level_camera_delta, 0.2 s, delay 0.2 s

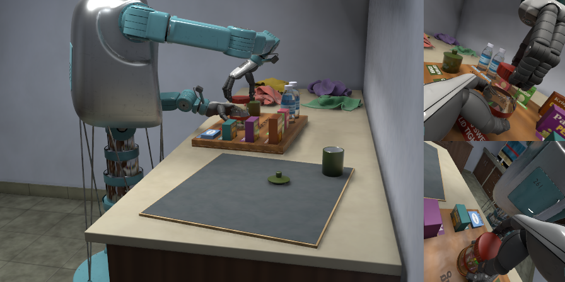R 96 343 1734, -2 100 0, -98 -1 -19, 60, tips 15 8 125, 24 84 126, 6 84 125. L 93 432 1735, 58 42 -70, -77 1 -64, 63, tips 15 -10 124, 21 -88 125, 4 -89 125. Base. Camera 484, -1 28 96, 100 2 0

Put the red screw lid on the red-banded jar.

R500515503500497499486t503542490i498478497m499479495 L500500500500500500485t503460490i499529496m500517498
